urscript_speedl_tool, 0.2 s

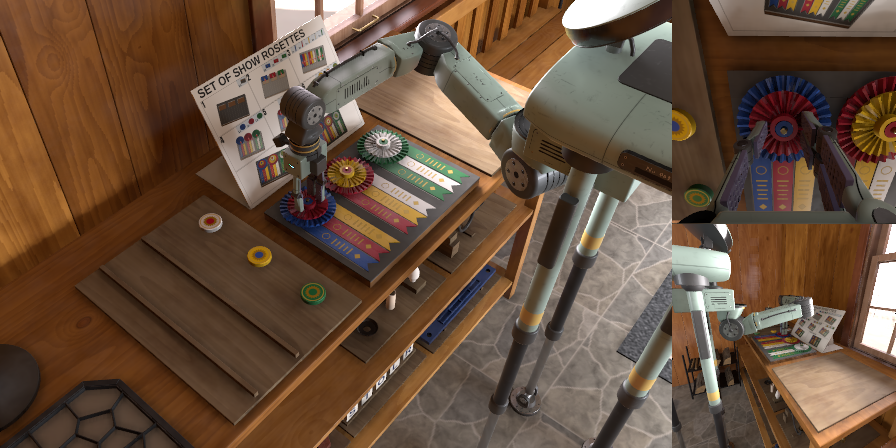R -64 1070 1106, 1 100 0, 65 0 76, 43. Base. Camera 1132, 0 72 69, 100 0 0

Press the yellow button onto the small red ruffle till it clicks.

speedl(in_tool([0.000, 0.000, 0.000, 0.00, 0.00, 0.00]), a=5)
rq_move(163)
set_base([0.000, 0.000, 0.00])
